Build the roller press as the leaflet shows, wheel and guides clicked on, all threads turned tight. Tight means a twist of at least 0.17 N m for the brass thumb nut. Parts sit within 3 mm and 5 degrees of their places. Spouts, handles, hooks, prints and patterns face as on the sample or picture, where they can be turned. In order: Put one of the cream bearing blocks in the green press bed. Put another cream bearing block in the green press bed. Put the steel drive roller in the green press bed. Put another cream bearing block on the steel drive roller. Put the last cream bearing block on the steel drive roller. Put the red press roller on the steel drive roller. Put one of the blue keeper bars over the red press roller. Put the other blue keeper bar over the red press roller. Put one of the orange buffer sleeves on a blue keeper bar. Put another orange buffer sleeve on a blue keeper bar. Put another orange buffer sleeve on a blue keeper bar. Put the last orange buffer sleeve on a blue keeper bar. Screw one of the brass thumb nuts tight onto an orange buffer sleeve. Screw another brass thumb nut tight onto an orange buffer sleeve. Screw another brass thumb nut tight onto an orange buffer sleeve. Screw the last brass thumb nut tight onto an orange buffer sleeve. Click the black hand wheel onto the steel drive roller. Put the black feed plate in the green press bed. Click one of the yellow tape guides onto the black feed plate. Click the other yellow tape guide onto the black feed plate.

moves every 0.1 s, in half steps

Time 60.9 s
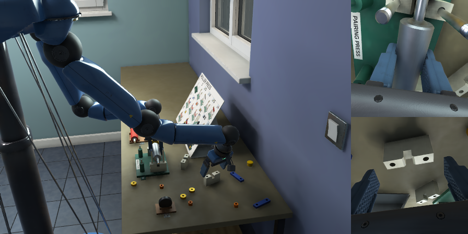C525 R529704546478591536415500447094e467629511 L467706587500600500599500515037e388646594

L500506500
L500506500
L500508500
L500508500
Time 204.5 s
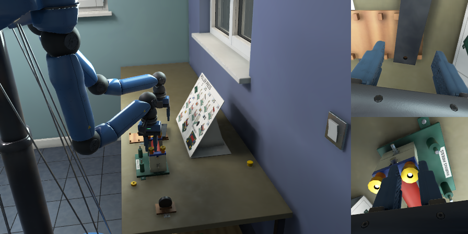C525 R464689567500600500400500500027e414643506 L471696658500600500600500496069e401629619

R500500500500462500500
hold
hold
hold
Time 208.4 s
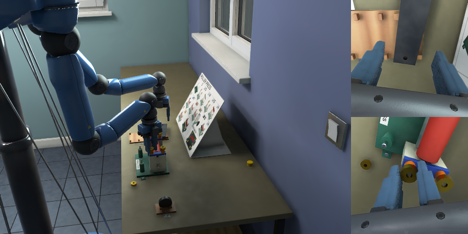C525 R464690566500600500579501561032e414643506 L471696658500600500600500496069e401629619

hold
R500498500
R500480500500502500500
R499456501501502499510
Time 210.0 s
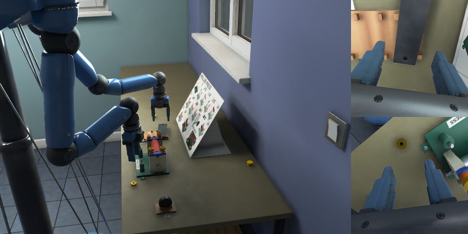C525 R447687547500600500524500597043e398641486 L471696658500600500600500496069e401629619

R484532482499466501500
R489536486500466500500
R493540493500466500500
R496546496500466500500
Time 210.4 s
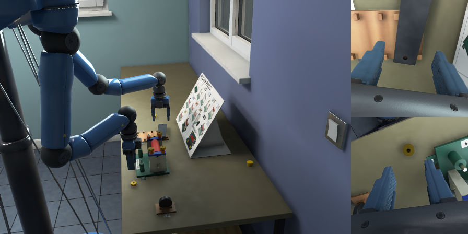C525 R445696545500600500497500600043e395640483 L471696658500600500600500496069e401629619

R499548499500466500500
R500548500500466500500
R500546500500466500500
R500544500500468500500
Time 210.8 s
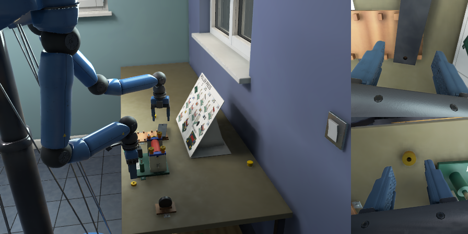C525 R445707544500600499471501596043e395640483 L471696658500600500600500496069e401629619

R500536500501476499500
R500524500501484499500
R499512499500492500500
hold
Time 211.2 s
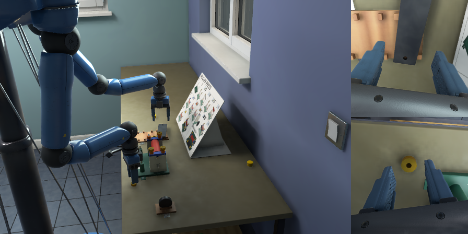C525 R445712544500600500461500592043e395640483 L471696658500600500600500496069e401629619

hold
R499514499500498500500
R499530499
R500532500
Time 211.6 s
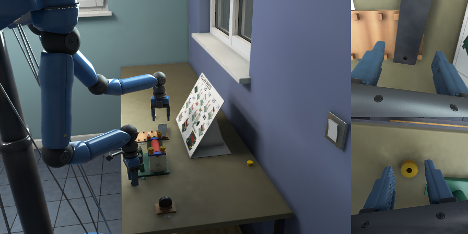C525 R445716544500600500460500592043e396640483 L471696658500600500600500496069e401629619

R500528500
R500516500
hold
hold
R499498499500500500476
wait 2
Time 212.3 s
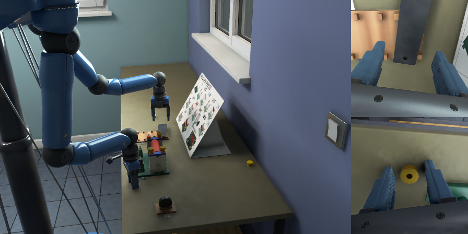C525 R445719544500600500460500592043e396641484 L471696658500600500600500496069e401629619

R500500500
hold
hold
hold
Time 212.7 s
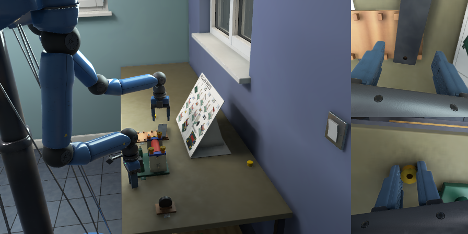C525 R445719544500600500460500592023e396641484 L471696658500600500600500496069e401629619

hold
R500496500500500500494
R500476500
R500454500
R500438500
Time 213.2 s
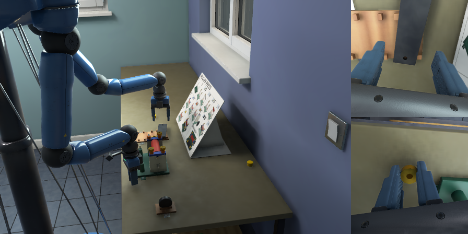C525 R445714544500600500460500592023e395640483 L471696658500600500600500496069e401629619

R500428503
R504430521
R509438542
R516452566
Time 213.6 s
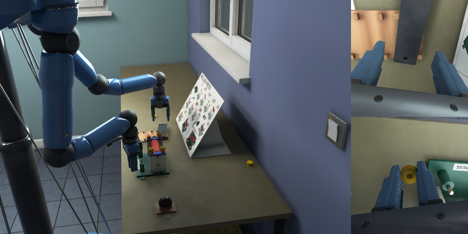C525 R446699549501600500460500592023e398641485 L471696658500600501600500496069e401629619

R520466585
R522472592
R522472592501498501500
R522472592
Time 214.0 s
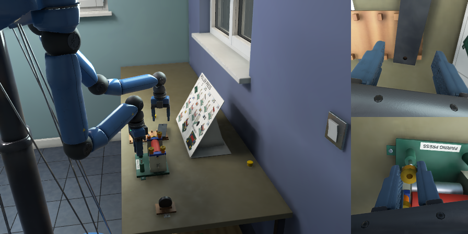C525 R450692566500600500460501592023e410643501 L471696658500600500600500496069e401629619

R520472590
R520472590
R520472590
R520472590
